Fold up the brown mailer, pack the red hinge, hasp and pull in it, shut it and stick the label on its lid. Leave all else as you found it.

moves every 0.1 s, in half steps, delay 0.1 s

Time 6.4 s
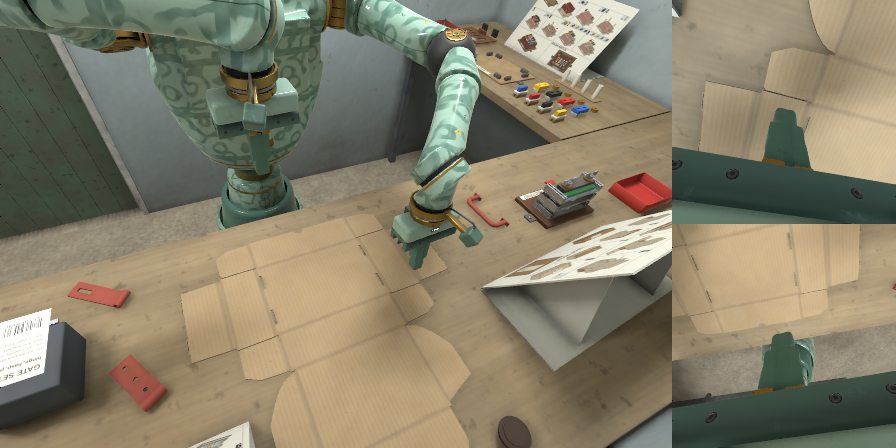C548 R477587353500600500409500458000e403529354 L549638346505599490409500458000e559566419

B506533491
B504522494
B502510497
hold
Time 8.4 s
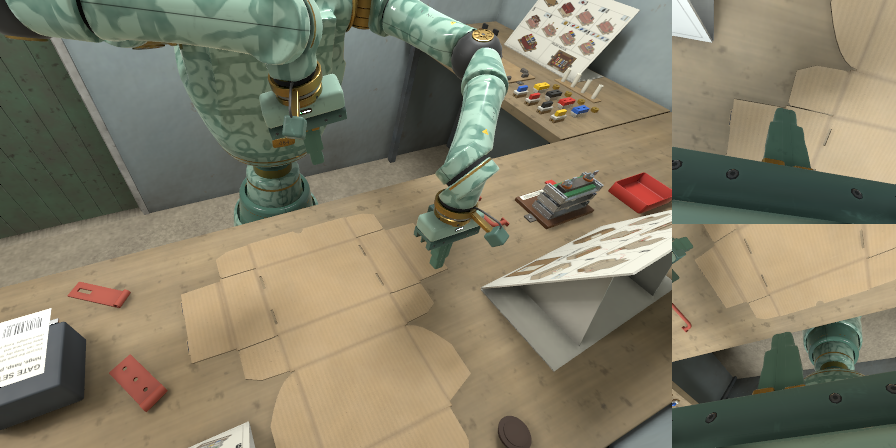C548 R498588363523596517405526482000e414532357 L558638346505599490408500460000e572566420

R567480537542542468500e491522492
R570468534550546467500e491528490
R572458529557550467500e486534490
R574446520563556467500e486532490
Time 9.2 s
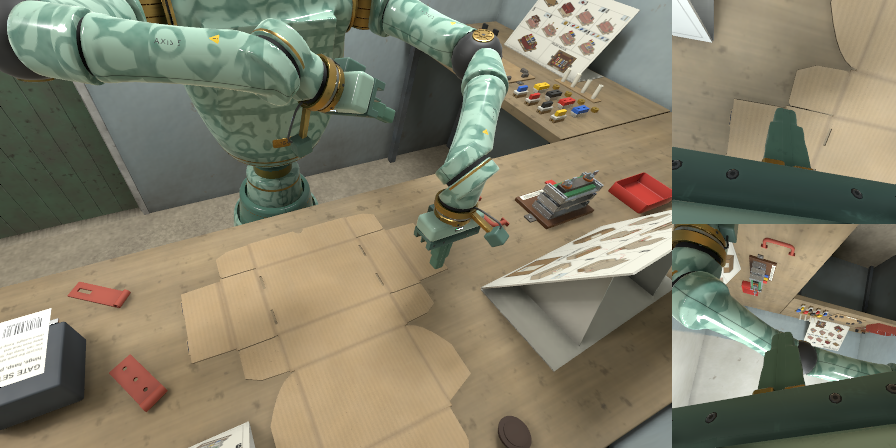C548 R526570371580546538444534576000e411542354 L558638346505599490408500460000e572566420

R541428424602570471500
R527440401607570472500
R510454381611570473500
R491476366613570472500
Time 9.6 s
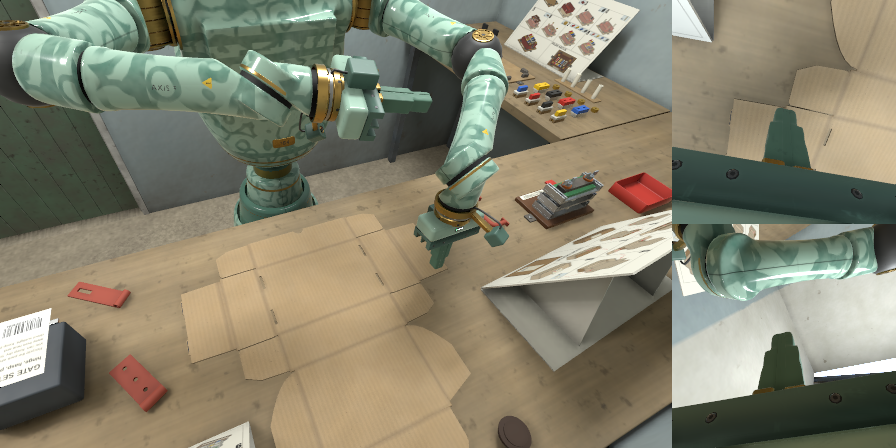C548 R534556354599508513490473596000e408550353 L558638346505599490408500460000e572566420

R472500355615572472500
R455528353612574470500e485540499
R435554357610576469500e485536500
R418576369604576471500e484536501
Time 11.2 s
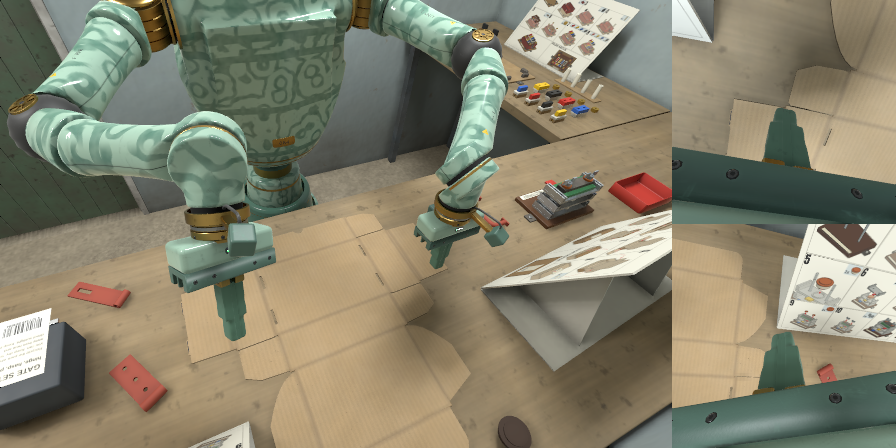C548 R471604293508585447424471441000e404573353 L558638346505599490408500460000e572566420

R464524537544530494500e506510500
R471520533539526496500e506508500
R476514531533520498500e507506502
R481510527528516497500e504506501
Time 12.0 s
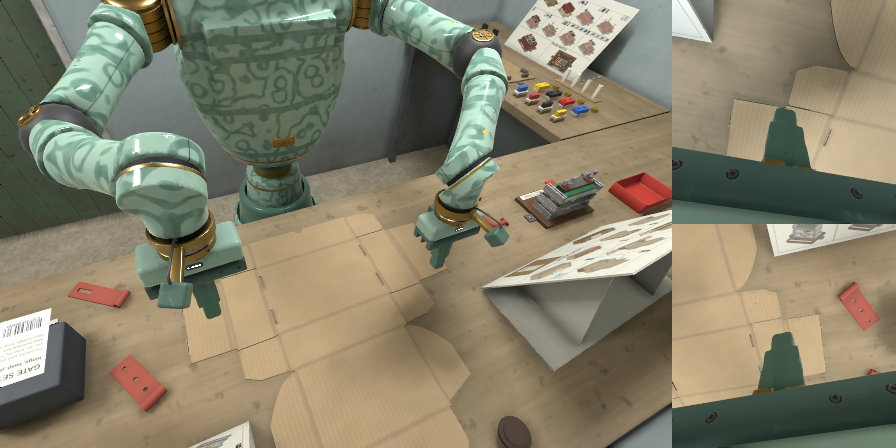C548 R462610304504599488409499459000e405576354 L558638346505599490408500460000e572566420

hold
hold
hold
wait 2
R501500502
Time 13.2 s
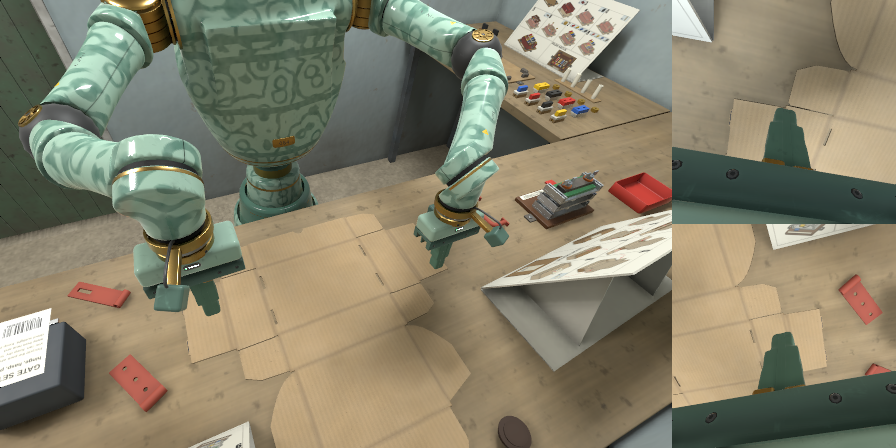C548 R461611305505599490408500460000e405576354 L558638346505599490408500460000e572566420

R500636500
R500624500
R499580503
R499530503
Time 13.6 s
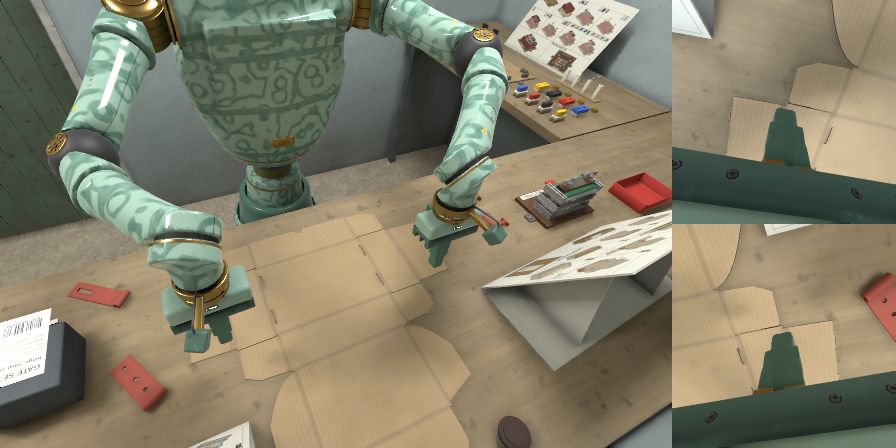C548 R461637305504600491408500460000e405589357 L557638347505599490408500460000e573566421

hold
hold
R498532482500502500500 L515540487501500502500
R497564465500504500500 L527578472501502502500
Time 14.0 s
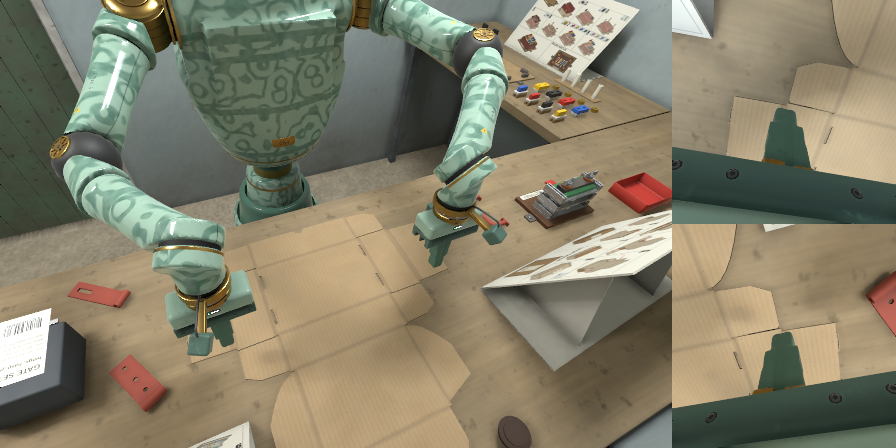C548 R461638305504599490408500460000e405590358 L557638347504599490408500460000e572566420

R500578468 L523590474
R502568480 L511572482
R503548495498500501500 L504548492
R502532499 L499532498
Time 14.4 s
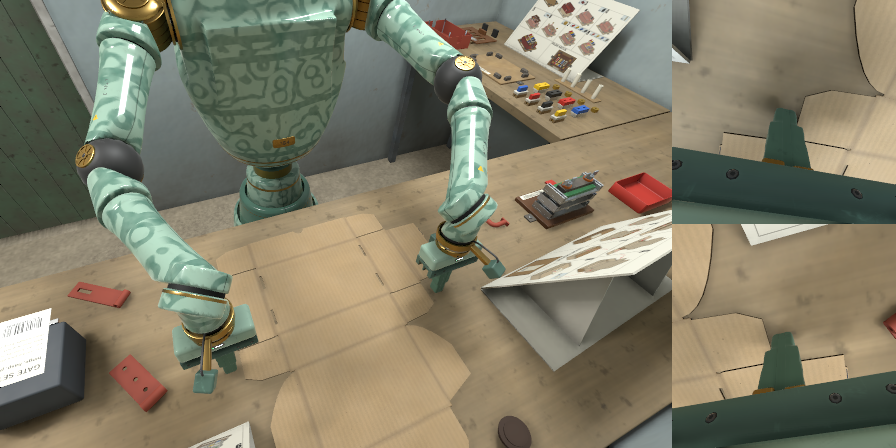C548 R461653299504600491408500462000e412594359 L561655343503600491408500461000e565577416

R503518501 L499518498
R500510500
hold
hold
R510506505 L489508497
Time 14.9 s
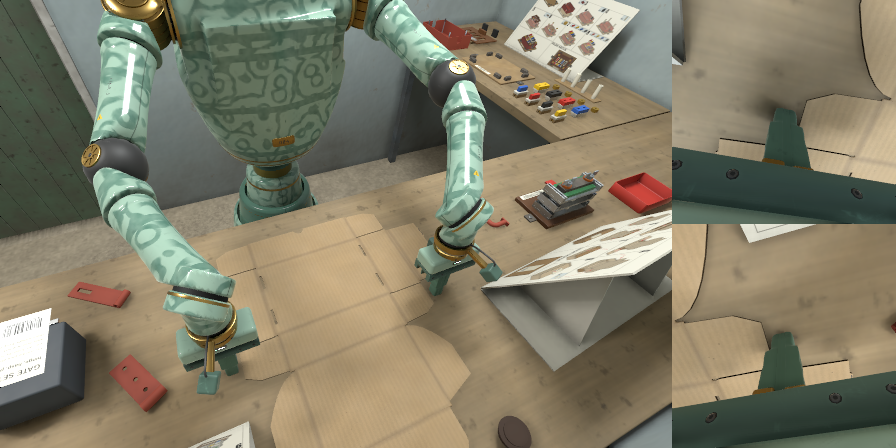C548 R462655299504599490408500461000e414595360 L561656342504599491408500461000e563579416

R520500508 L479502494
R521490508 L477490493
R512476505 L484476495
R510464505 L488462495
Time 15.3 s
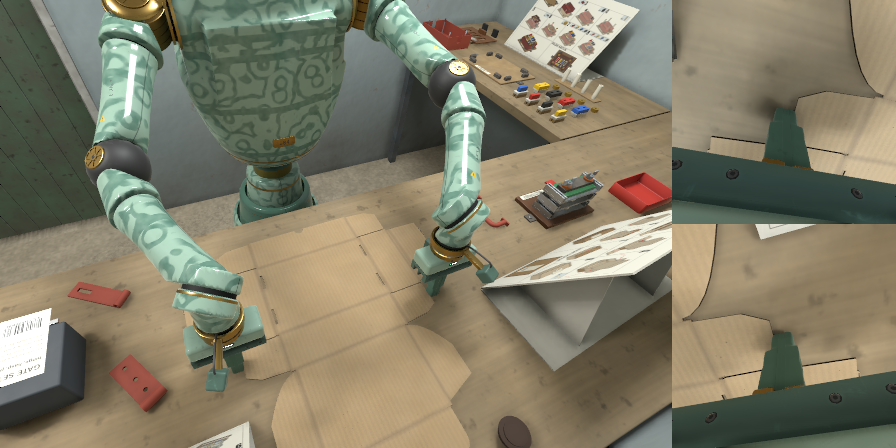C548 R464654300503599490408499462000e415595360 L559656342504600491408500461000e563579415

R515458508 L484460495
R521458508 L479460492
R521464508 L479464492
R500488500 L500486500e507486502
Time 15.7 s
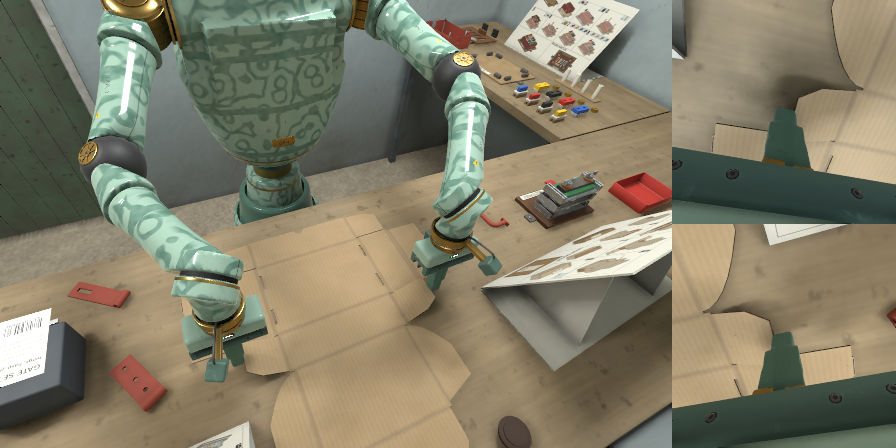C548 R465646301503599490408499462000e414592359 L557648341505599491408501461000e564574415

R475516489 L525518511
R470546486 L530546514
R486558494 L514558506
R506544504 L495542497
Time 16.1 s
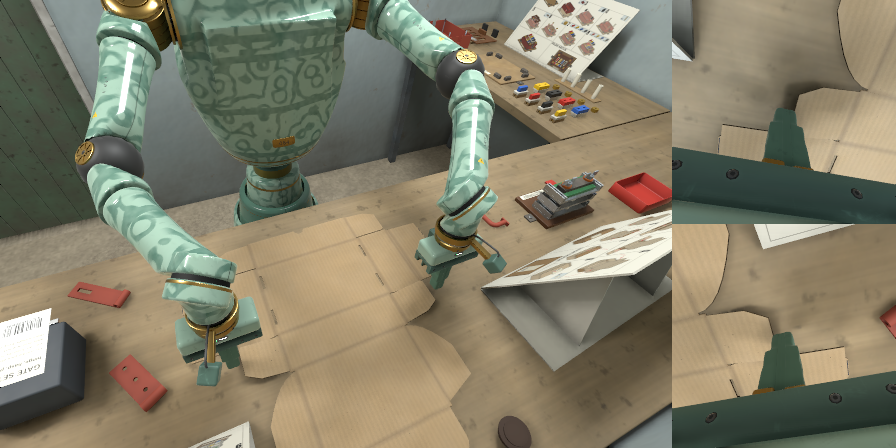C548 R463649299504599490408500462000e413593359 L560650342504599491408500461000e565575416

R517514507501500497500 L481514493499500503500
R518490509506500486500 L479488492494500514500
R518476509510500472500 L482476495488500527500
R525468513514500464500 L476468491486500536500
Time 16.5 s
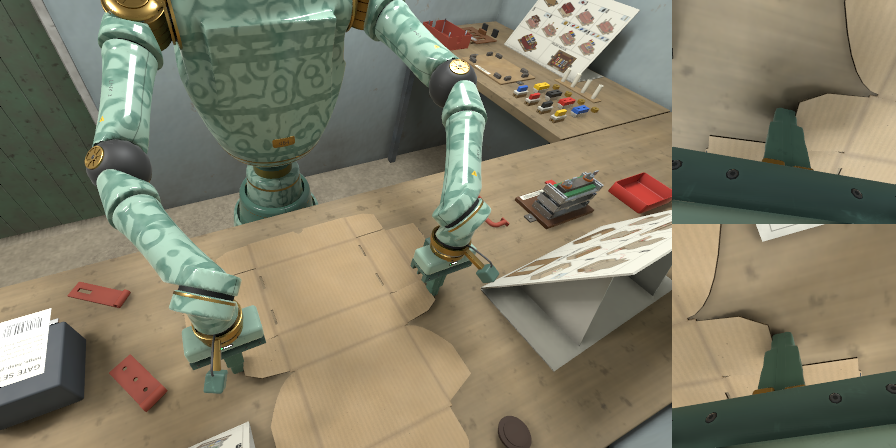C548 R464653300507599492408503462000e414595360 L558655341500599489408496461000e563578416

R532464515516500463500 L469464487484500537500
R541464516516500463500 L459464484484500537500
R548470518512500467500 L452468482487500531500
R548474518508500480500 L454472481492500520500
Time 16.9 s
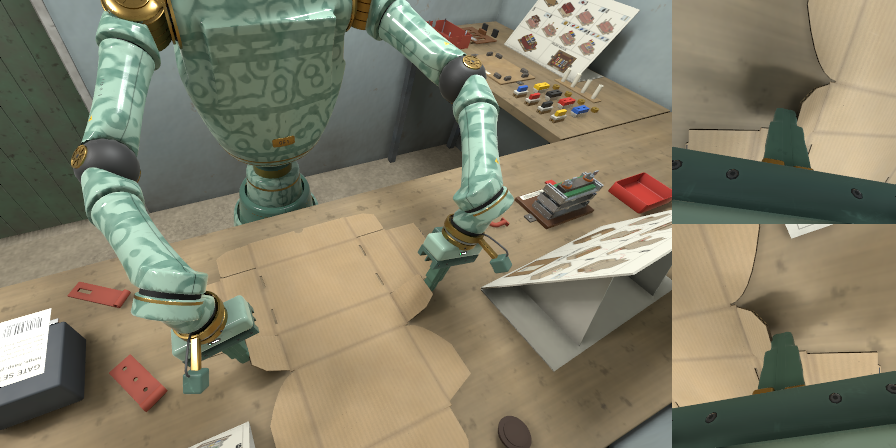C548 R469646303531595502412530463000e410595360 L553648339476595479412470463000e570579421

R547476521 L454472481
R549482522501500497500 L450482480499500503500
R554494523 L447496479e471492474
R551510521 L447510479
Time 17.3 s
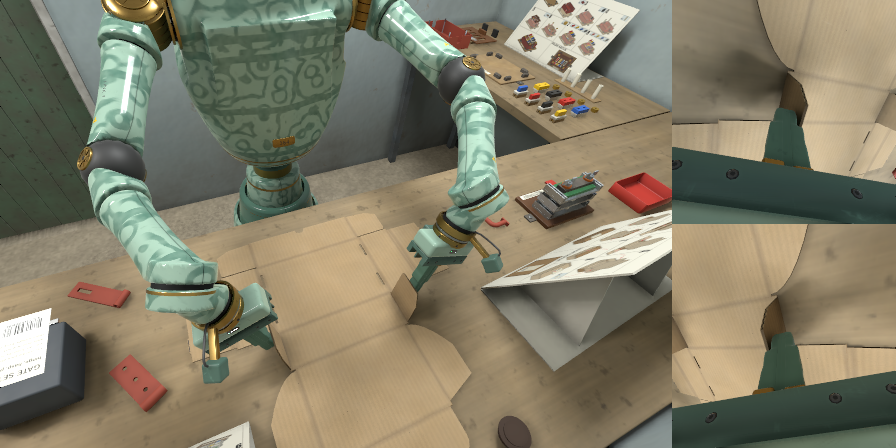C548 R479642307540592505415539464000e413595360 L544643335468592475415461464000e568579419

R551522521 L450520480
R547532521 L452532482
R542538518 L457538484
R529540512 L469540489
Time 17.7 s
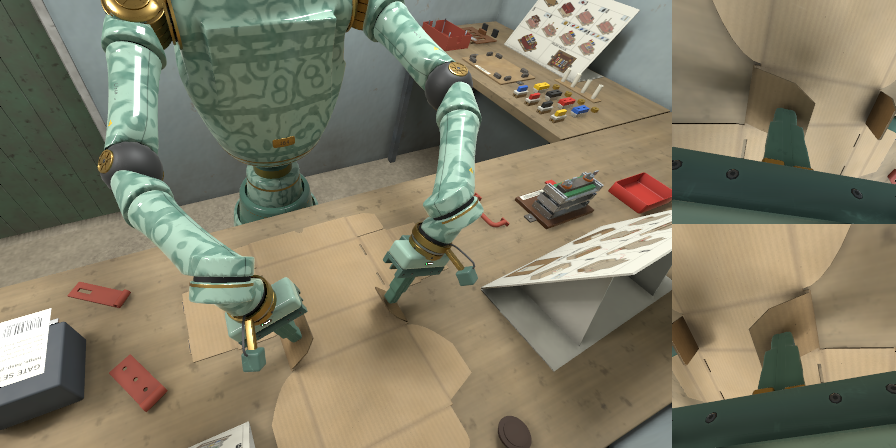C548 R490645311540592506415539465000e420597362 L533647330468592476415461464000e560580414

R518536509 L483536493
R508524504 L492524496
R503506501 L497506499
R497478499 L503478501
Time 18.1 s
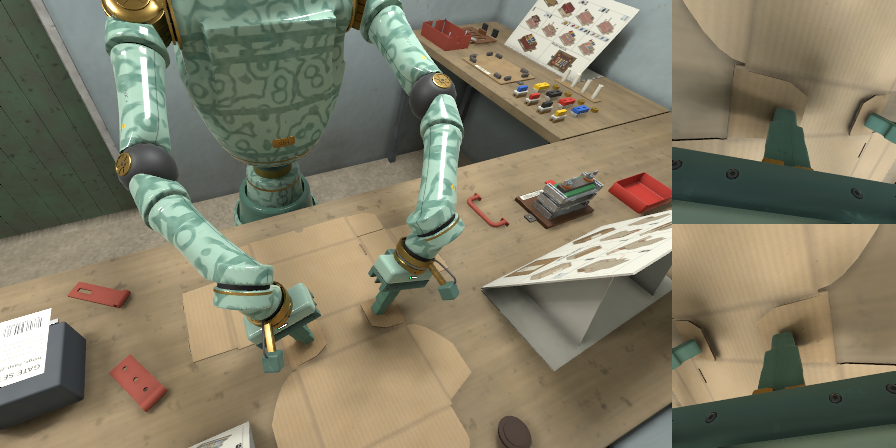C548 R494652313540592505415539464000e424598363 L529654329468592476415461464000e553584411

R492450496 L508450504
R481426493497500503500 L519424507501500497500
R470420497497500509500 L523420520504502492500
R451436524501498516500 L517436553513502487500e553444521
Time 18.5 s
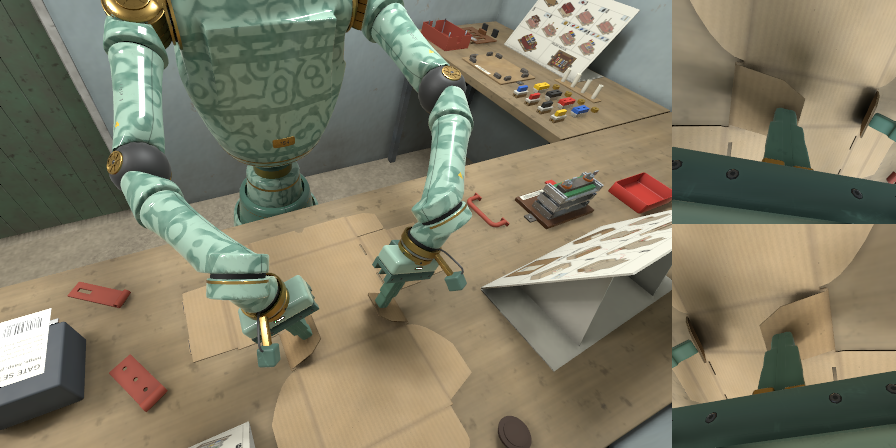C548 R493643312539592505415538464000e421596362 L530645329469592476415461464000e558579413

R432458557503496522500 L508458592520504485500e563446532
R420472578504496526500e418490493 L503472615522504484500e561450539
R415478582504496526500 L503478619522504484500
R414484578503498522500 L506486616517504486500
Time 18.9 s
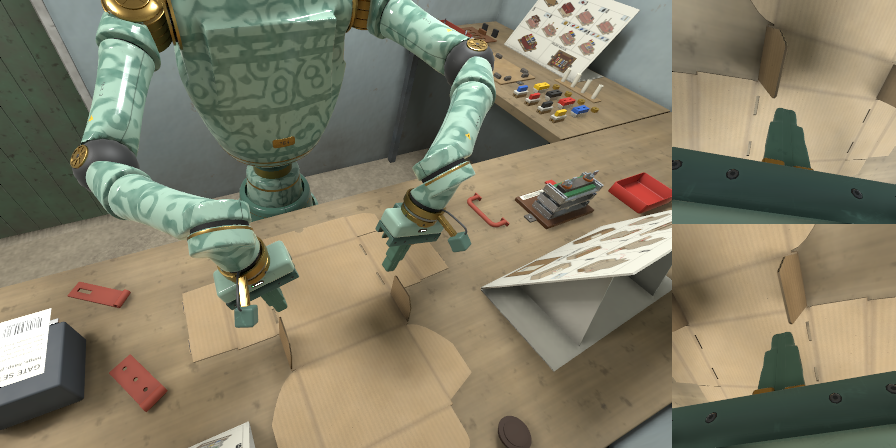C548 R480633322526596505411526463000e408594359 L532635345478596486411474462000e570568419

R413492576501498516500 L508492615513502487500
R413496576500498515500 L508496617509500489500
R414498578498500513500 L509498619509500489500
R413500576498500513500e418486524 L510502616509500489500
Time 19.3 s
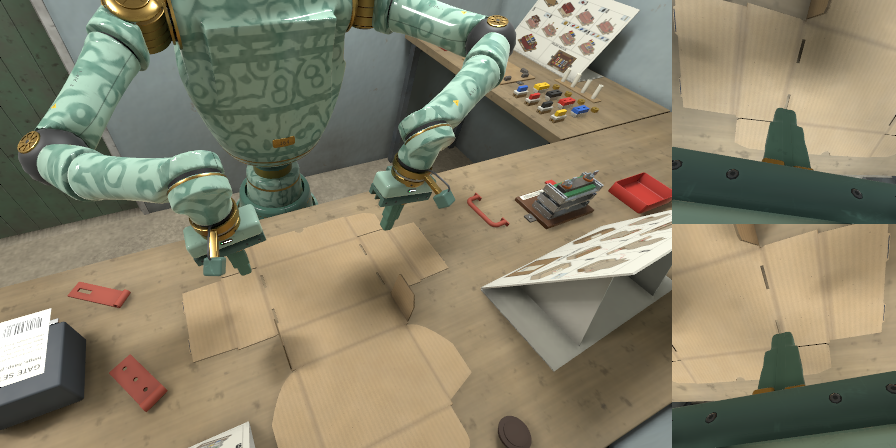C548 R463631337514599504409514462000e389590361 L533632368487599494409485461000e581562429

R413504574498500513500e421488530 L511506614508500487500
R415526563497500516500 L517528606508502487500
R421546548497500516500 L522544589508502487500
R450538529 L516538556506500492500
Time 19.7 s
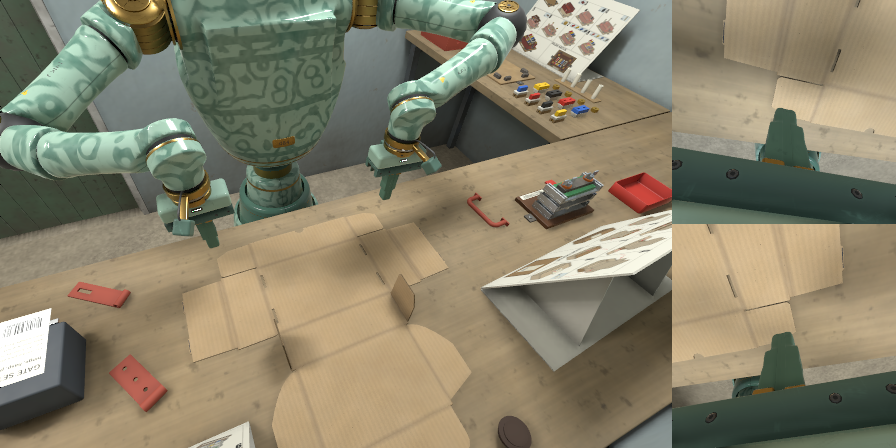C548 R445633352505600500408504462000e373588367 L536634391496600497408495461000e588559440

R480514511
R496502501501500502500
L500500500502500499500
hold
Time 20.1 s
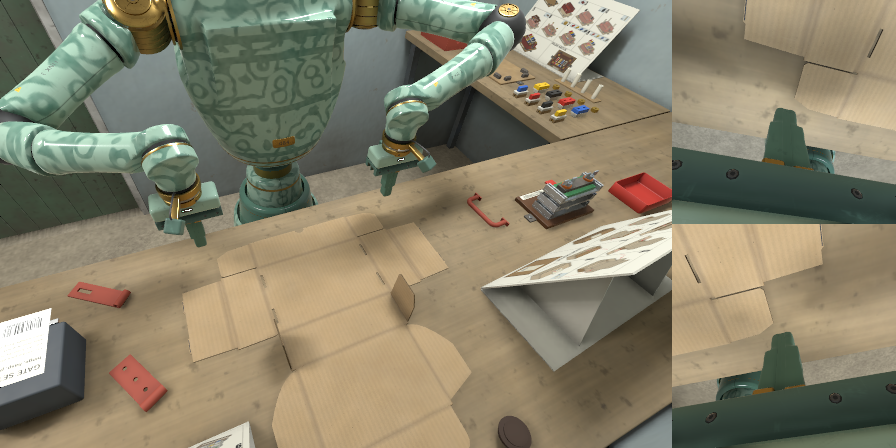C548 R439637355500600500408500462000e368588370 L537639398499600500408499461000e590561443

R501506497 L501504497
R505536488 L506532487499500498500
R510570478 L512562477
R509580476500498500500 L512572477
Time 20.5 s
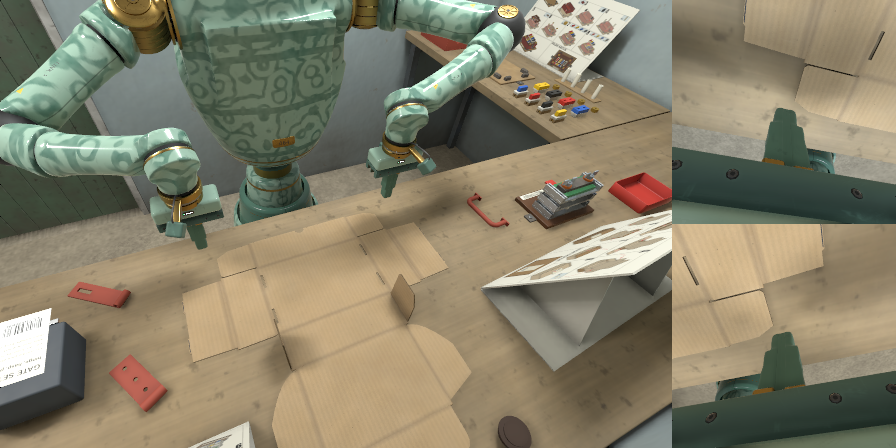C548 R439640354500600500408500462000e369590370 L538641397500600500408500461000e589562442

R507570483500498500500 L507566483
R504550492 L501550491
R502534499 L499534498
R501516502 L500516500
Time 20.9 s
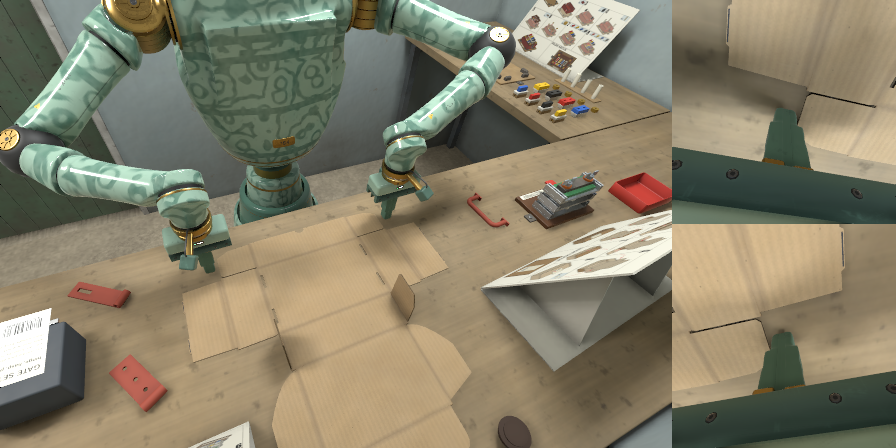C548 R441655350499600501408500461000e372598372 L540655393500600501408500461000e587571439

R501514502
hold
hold
R509508508 L490504495
R517500513 L480500492
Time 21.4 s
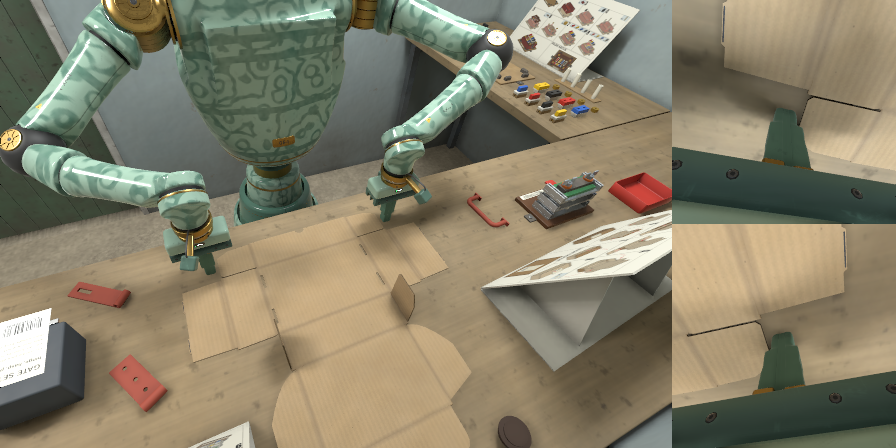C548 R441655350500600499408500461000e372598372 L540656394500600500408500461000e587572439

R519488515 L479488492
R513476506 L491476497
R513464506 L489464497
R515460508 L484460497
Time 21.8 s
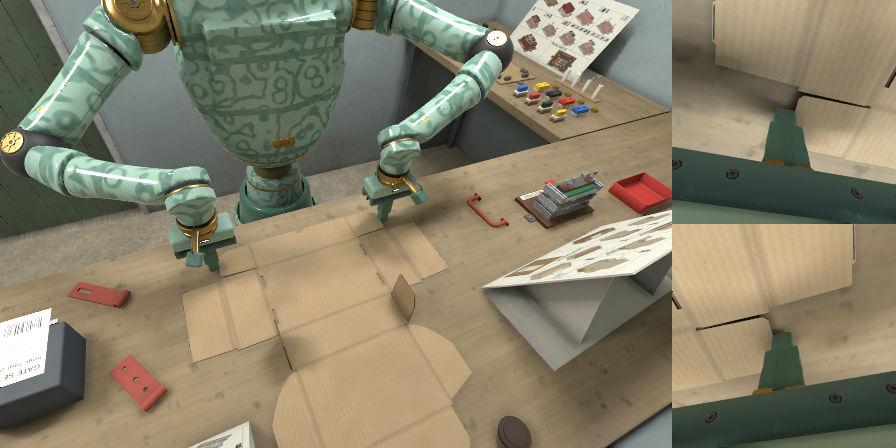C548 R443653352499600500408499461000e374597371 L537654392501600501408501461000e586570437

R520458510 L479458492
R522464510 L479464492
R500488500e497500503 L500486500
R474518490 L525516511
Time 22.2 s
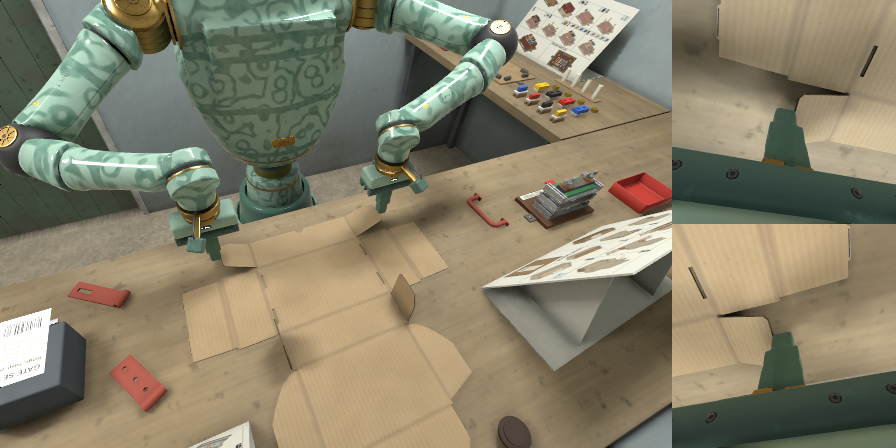C548 R445645353499600500408499461000e375594368 L535646391501600501408501461000e585565435

R471546488 L529546512
R486558496 L514558506
R506542504 L495542497
R517512507501500497500 L483514493499500503500
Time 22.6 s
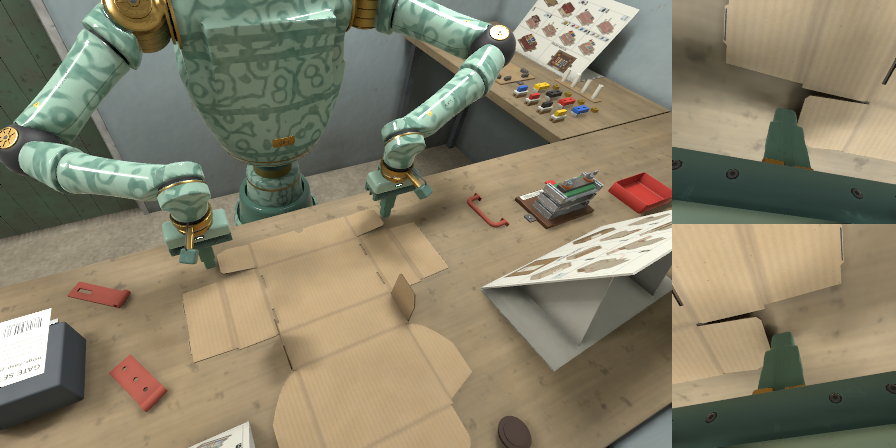C548 R441653352500600500408500461000e372597372 L539654393500600500408500461000e587570439

R520488508506500486500 L479490494494500514500
R518476509512500471500 L482476495488500527500
R525468511514502464500 L474466491484500535500
R532464515516502463500 L467462488484502537500
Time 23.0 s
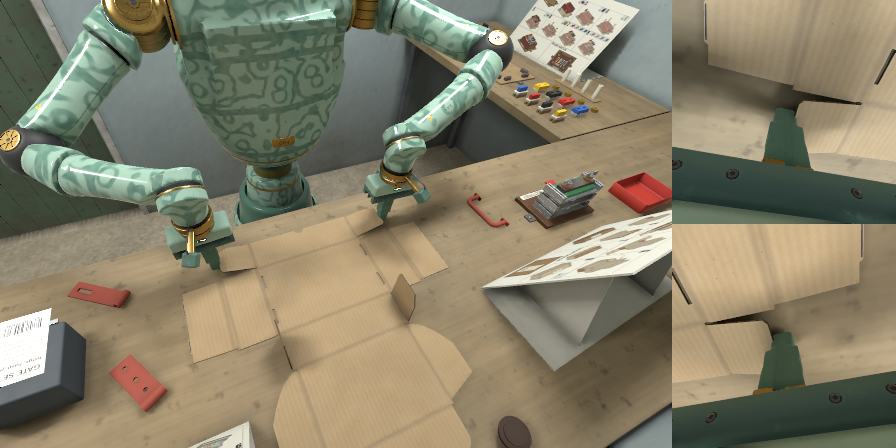C548 R444652352509600504408510461000e371598373 L536654392491600496408491461000e588572441

R539466517516500463500 L460464486486502536500
R546470519515500468500 L455470483488500533500
R546472519508500480500 L454472481492500521500
R547474521 L454474481
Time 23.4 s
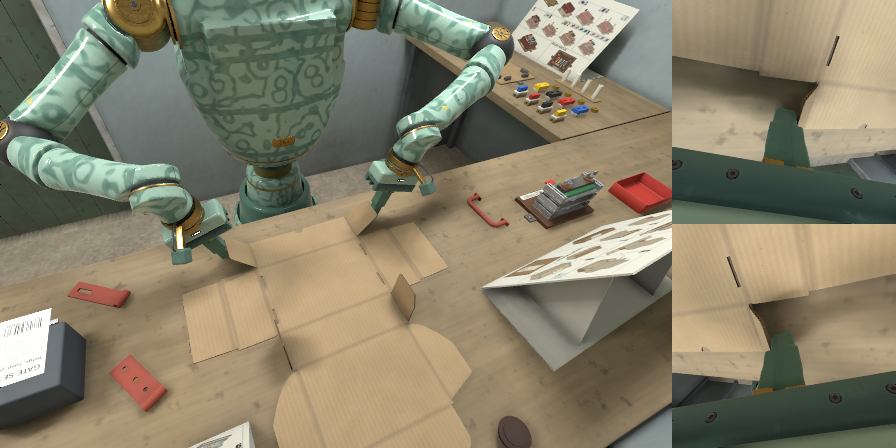C548 R451645355532594514414535464000e367597376 L529647389468594487414465464000e591573449

R549484522 L450484480
R551496521e541524489 L447496479
R554508523 L447510479
R551520521 L450522480
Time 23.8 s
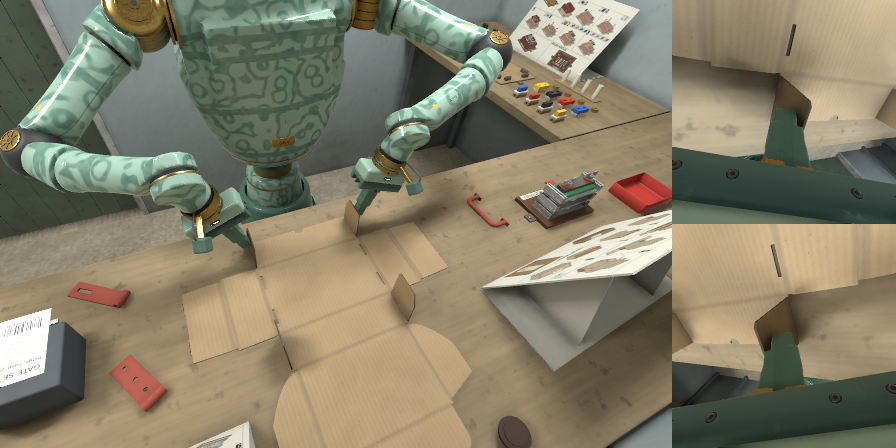C548 R461642360535592516415538464000e373600373 L519643385465592485415462464000e588574442

R546532519 L453532484e470518459
R542540518 L459538484
R530540516 L469540489
R518534509 L481536493
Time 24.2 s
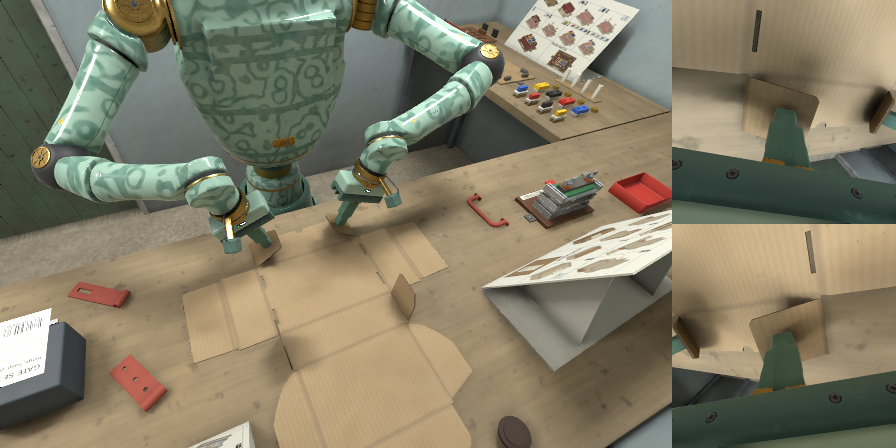C548 R471648364535592516415538464000e382606373 L509649381465592486415462464000e582577433

R508522504 L493522498
R501506502 L498506501
R497480499 L503480501
R492452496 L508450504
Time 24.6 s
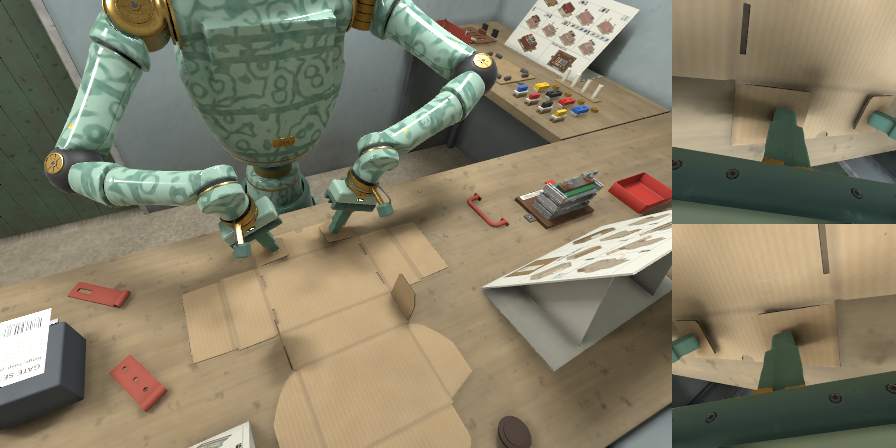C548 R473652365535592516415539464000e384609374 L507654380464592485415461465000e579580431

R482426491499500503500 L517426507501500497500
R474418485496500508510 L525422513501500491510
R476426457491500518508 L528438508494498483500
R485440427488500523504 L525460505486496475518
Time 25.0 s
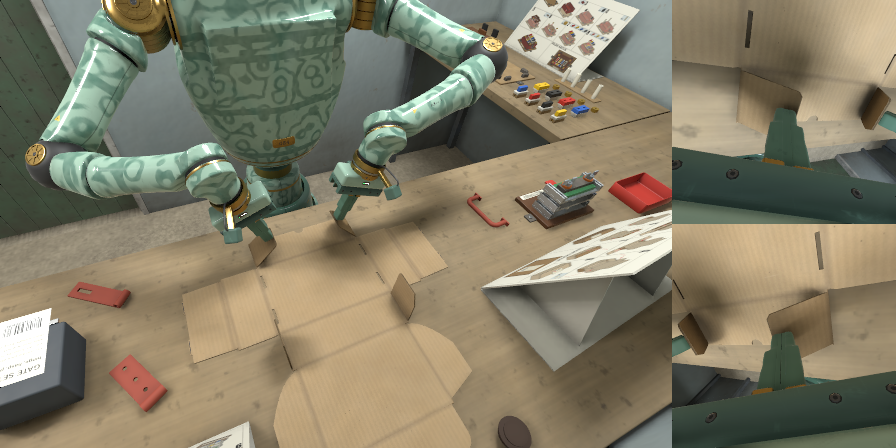C548 R470639363533593514414536464010e382601369 L510641381467593485414464464000e583572433

R506462401488500521500e552460460 L524474503482494470500
R523482390490500514509e566480470 L522478503480492471506
R535494386490500509500 L518484505476492472500
R537498385490502509508 L514488506475494474505
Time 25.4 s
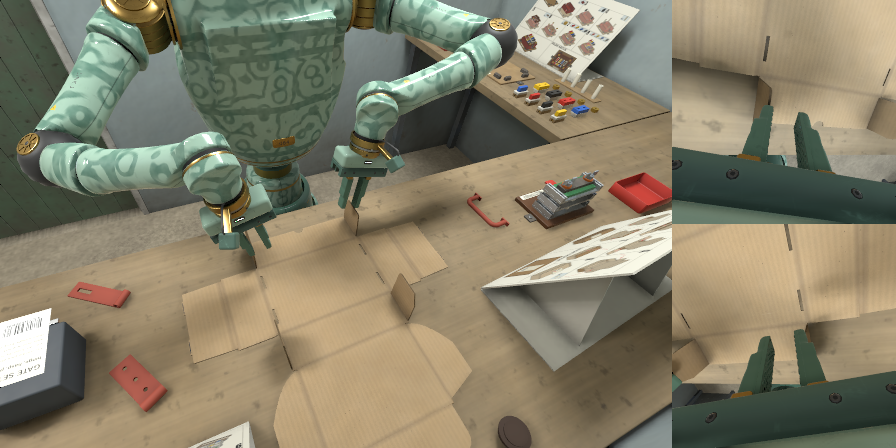C548 R470631345521598507410522462023e391592361 L515634382486595473410476464024e583564432

R536500383488502508500 L511494509473494475500
R536500383488502508509 L509496510472494478506
R536498383488502508500 L509498510472494478500
R535498392488500508500 L509500510472494478505
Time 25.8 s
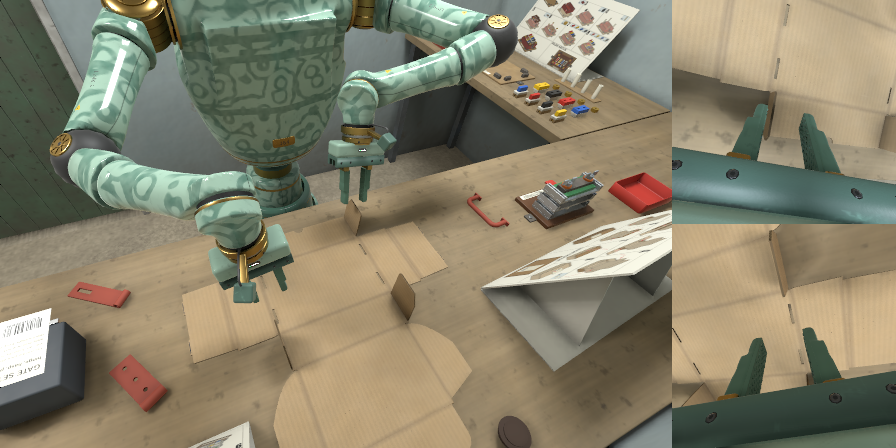C548 R478631321515599501409514462040e409588357 L517632383504589455408485463035e581562429

R522498432491500505500 L507500510472494478500
R509500474 L506498511474494479500e475528474
L502496508482496485500e482526485
Le494514496
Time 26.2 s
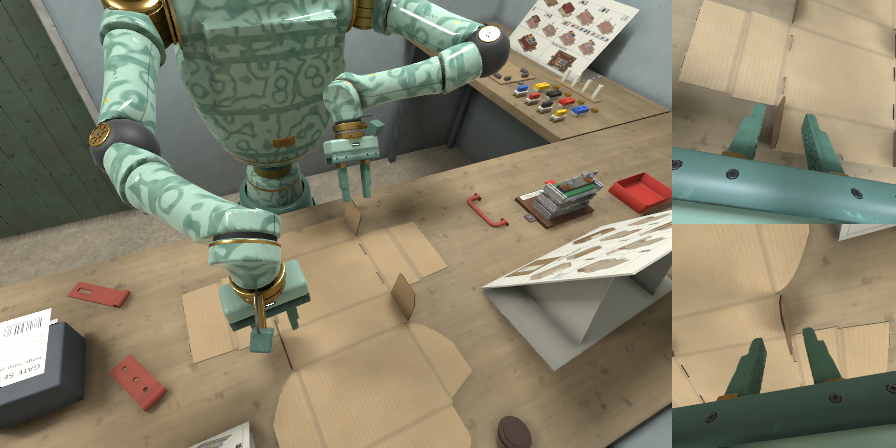C548 R483630306511599497408509461040e424583357 L519632385519577439408492462040e577566425

hold
hold
L496526495500500500488e500538506
L494548487500498500474e494562508
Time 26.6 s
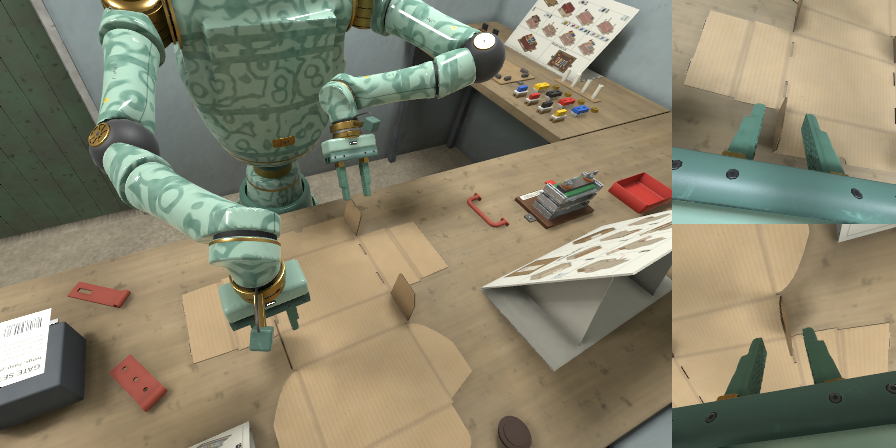C548 R483630306511599496408509461040e423583357 L519632386522574437408494461040e576568424

L500556485e495566512
L503546489499500498486e499554517
L503530495e502536514
L501520497504500501500
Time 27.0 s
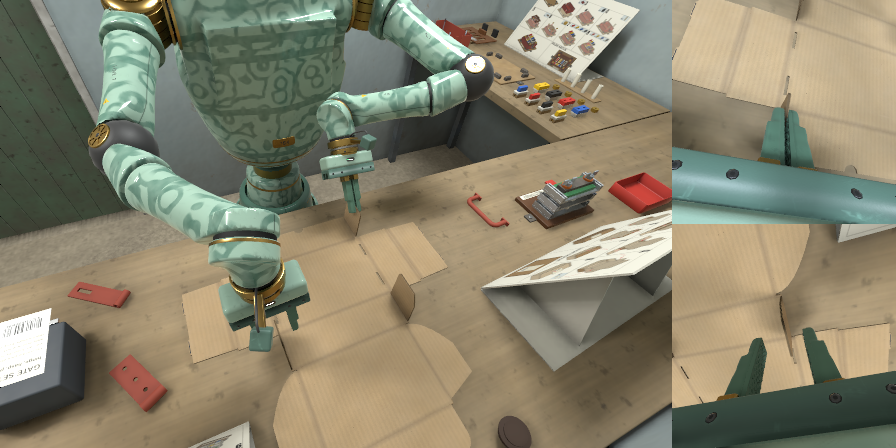C548 R483630306511599496408509461040e423583357 L519640383523574436408494461002e575580426

L503518495513500502500
L503514489524500503500
L505512484534500508500
L510510478540500514500
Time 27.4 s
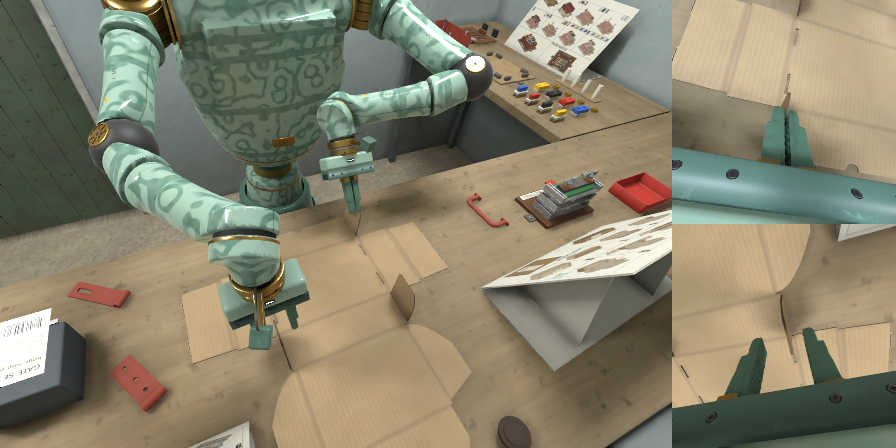C548 R483630307511599496408509461040e423583357 L519640383522578441408497461002e575579426

L511510475543500518500
L512510473546498519500
L512514473546498519500
L512516473544498519500
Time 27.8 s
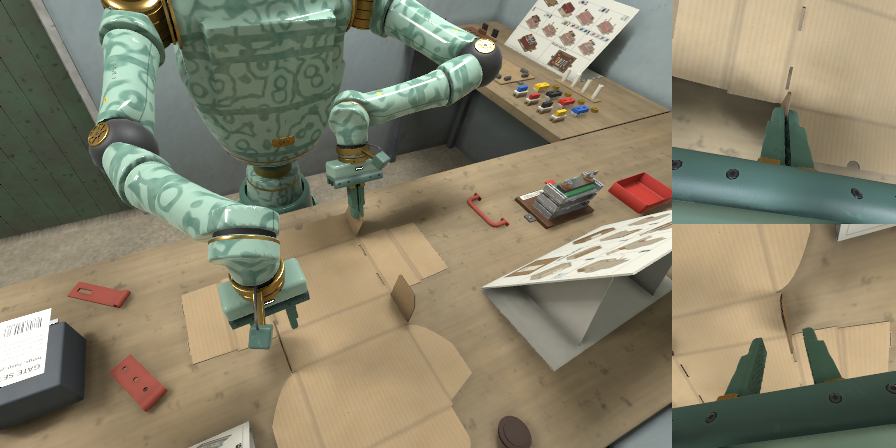C548 R483630307511599496408509461040e423583357 L520640379513594467408499461002e577571426

L512518473544498519500
L510522474544498519500
L510526474542498518500
L509530476539498517500
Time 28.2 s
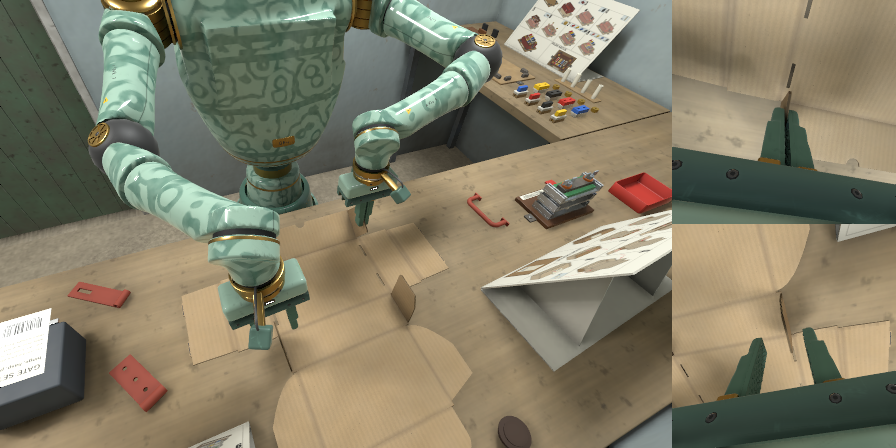C548 R483630307511599496408509461040e423583357 L522640374499600501408499460002e574570422

L508534479539500517500
L506540479537500517500
L507544481522498510500
L507550481
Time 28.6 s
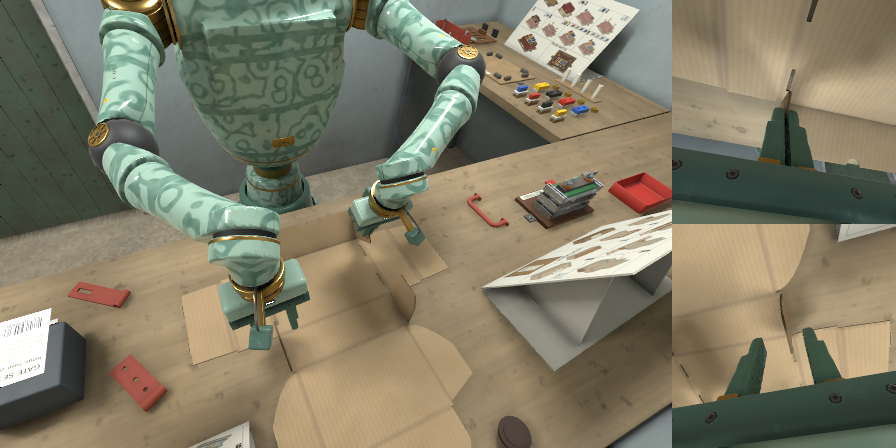C548 R483630307511599496408509461040e423583357 L525642369485594532408499460002e563573414

L505552484493498498500
L501552485486498496500
L501548489478498490500
L499544492469500487500
